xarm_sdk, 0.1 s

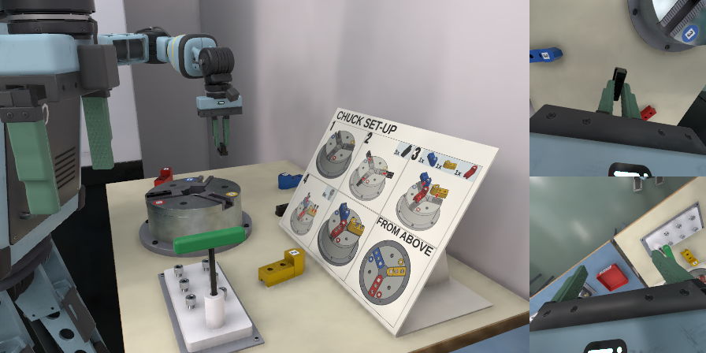R 312 -387 300, 0 0 -100, 0 100 0, 110. L 359 343 158, 1 0 -100, -95 -30 -1, 13. Base. Camera 489 -750 413, -2 95 -31, 100 1 -2
right.set_servo_cartesian([312.2, -387.5, 299.9, -180.0, 0.0, -180.0])
right.set_gripper_position(850)
left.set_servo_cartesian([358.7, 342.5, 157.7, -179.4, -0.1, -72.5])
left.set_gripper_position(102)
base.move(0.0, 0.0, 0.0)

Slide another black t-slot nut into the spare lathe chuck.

right.set_servo_cartesian([312.1, -387.6, 299.9, -180.0, 0.0, -180.0])
left.set_servo_cartesian([346.6, 299.3, 153.2, -179.6, -0.5, -86.5])
left.set_gripper_position(3)
